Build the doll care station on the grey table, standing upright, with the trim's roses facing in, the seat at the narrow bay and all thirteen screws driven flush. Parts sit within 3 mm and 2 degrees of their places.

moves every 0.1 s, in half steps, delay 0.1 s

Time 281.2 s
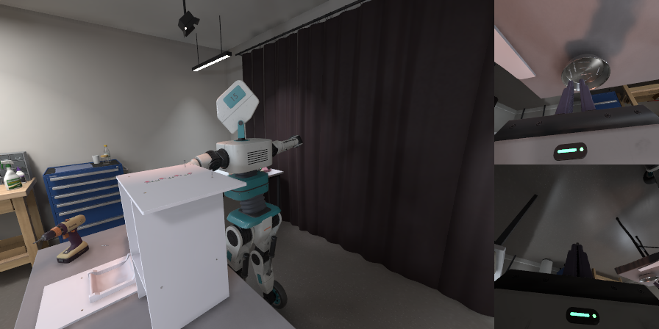C512 R499638692451587509465490407002e594546659 L324654566469585542419499441014e386567482

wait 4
L500500498
hold
hold
hold
L498516500492498492497
L496532502482496486500
L496538504482496486500
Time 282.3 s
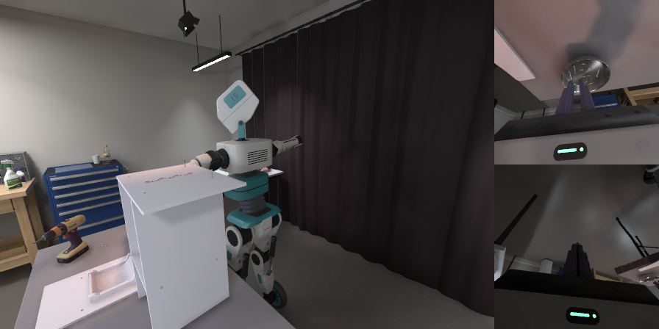C512 R499638692451587509464490407002e594546659 L324656566472588538420500440014e385569483

L498538502486496490500
L500536500492498494500
L498532500
L498530500
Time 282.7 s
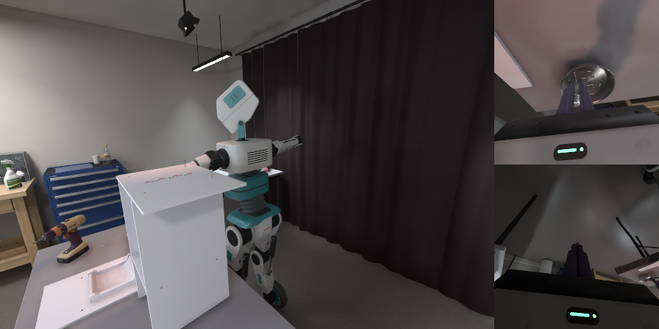C512 R499638692451587509465490407002e594546659 L323665566478593529421500439011e383577491

L500530498
L502524500
L500516500
L500510498
